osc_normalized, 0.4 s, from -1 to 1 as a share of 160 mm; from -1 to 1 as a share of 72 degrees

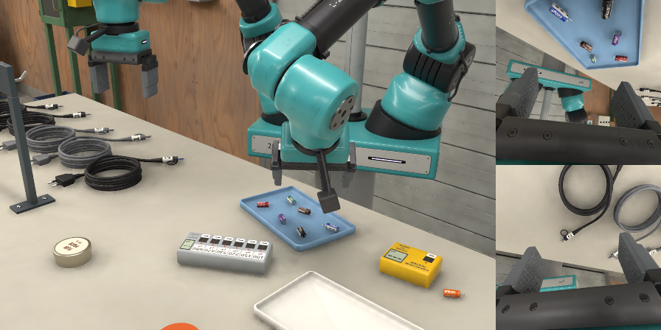R 552 -329 178, 0 0 -100, 0 -100 0, 94. L 637 52 94, -56 -15 -81, 26 -97 0, 94. Camera 1389 225 435, -86 -32 -39, -35 94 -1

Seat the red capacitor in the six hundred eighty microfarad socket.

[0.217, 0.194, -0.040, 0.105, -0.072, 0.095, -0.19, -0.045, -0.101, -0.015, 0.174, -0.067, 0.249, -0.04]
